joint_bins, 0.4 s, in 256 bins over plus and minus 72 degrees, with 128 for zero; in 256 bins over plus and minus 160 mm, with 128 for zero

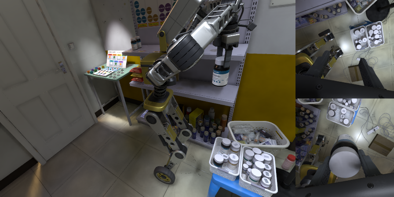R joints 132 39 -91 105 129 -105 45, 339 -138 1202, 0 1 -100, 44 -90 0, 56. L joints 153 33 -118 103 -39 92 109, 341 134 1203, 0 0 -100, 78 -63 0, 64. Torso joints 407. Base. Camera 329 -813 1448, -44 73 -53, 89 42 -15

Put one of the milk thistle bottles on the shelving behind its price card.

128 128 128 128 128 128 128 110 128 128 128 128 128 128 128 148 128 76 134 106
